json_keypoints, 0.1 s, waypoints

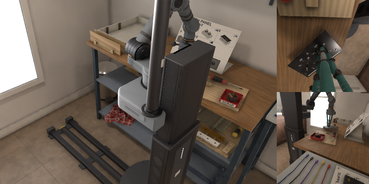R 153 -382 927, 0 -1 -100, -81 59 -1, 20. Base. Camera -543 791 1745, 54 -59 -60, -72 -70 5
{"arm": {"points": [152.7, -380.6, 1047.1, 169.2, -393.2, 927.3, 137.1, -369.9, 927.0]}, "base": [0.0, 0.0, 0.000]}

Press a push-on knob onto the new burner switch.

{"arm": {"points": [153.5, -379.9, 1048.1, 161.8, -386.4, 928.1, 145.3, -374.8, 928.1]}, "base": [-0.5, 0.0, 0.000]}
